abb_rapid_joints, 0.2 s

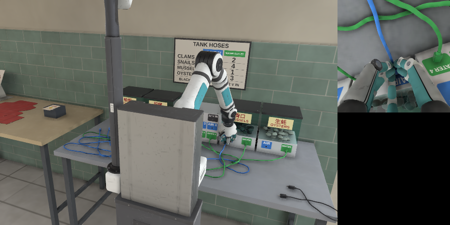R joints 14 35 106 24 16 -51, 669 -122 53, 42 1 -91, 88 26 41, 12, tips 0 -15 147, 15 -8 147, 15 5 141, -10 5 145, -2 -4 141. Torso joints 619. Base. Camera -823 -308 751, 88 34 -34, 37 -93 2
MoveAbsJ [13.9,35.5,105.8,24.2,16.1,-50.9], vmax, fine, tool0;
g_MoveTo 11.8;
Set_thumb [0.0,-14.7,147.3];
Set_index [14.8,-7.7,147.3];
Set_middle [14.6,4.9,140.6];
Set_ring [-10.3,5.2,145.4];
Set_little [-2.4,-3.9,140.7];
Set_torso [619.4];
Set_base [0.0,0.0,0.0];

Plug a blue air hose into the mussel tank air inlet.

MoveAbsJ [13.7,36.1,104.6,25.0,15.2,-51.2], vmax, fine, tool0;
g_MoveTo 0.0;
Set_thumb [0.0,-0.1,139.8];
Set_index [-3.7,1.3,135.8];
Set_middle [4.7,6.4,139.0];
Set_ring [3.3,-4.4,135.8];
Set_little [3.2,1.0,137.2];
